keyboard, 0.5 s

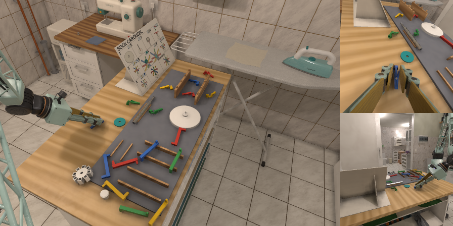R -330 843 765, 62 69 37, 60 -12 -79, 20. Base. Camera 1726, 2 72 70, 100 -3 0

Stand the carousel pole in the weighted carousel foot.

> f6 w1 x20
